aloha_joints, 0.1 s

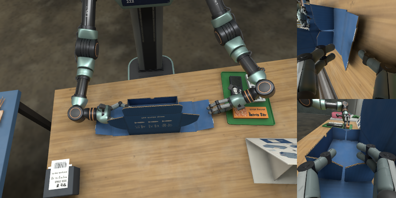R joints 43 10 36 88 -97 -19, 608 -109 84, 0 99 -14, 99 2 14, 44, tips 0 -31 145, 12 30 146, -12 30 147. L joints 40 25 47 74 -96 -94, 605 287 45, 13 -81 -57, -10 56 -82, 50, tips 0 34 145, 12 -33 146, -12 -33 146. Torso joints 661. Base. Camera 952 7 922, -44 -3 -90, 5 100 -5
[0.690, 0.443, 0.828, 1.297, -1.682, -1.637, 0.40, 0.000, 0.034, 0.145, 0.012, -0.033, 0.146, -0.012, -0.033, 0.146, 0.754, 0.176, 0.629, 1.536, -1.686, -0.335, 0.35, 0.000, -0.031, 0.145, 0.012, 0.030, 0.146, -0.012, 0.030, 0.147, 0.661, 0.000, 0.000, 0.000]

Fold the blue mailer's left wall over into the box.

[0.660, 0.409, 0.871, 1.299, -1.646, -1.612, 0.40, 0.000, 0.035, 0.145, 0.012, -0.033, 0.146, -0.012, -0.033, 0.146, 0.769, 0.172, 0.545, 1.527, -1.678, -0.400, 0.36, 0.000, -0.032, 0.146, 0.012, 0.030, 0.147, -0.012, 0.030, 0.147, 0.660, 0.000, 0.000, 0.000]
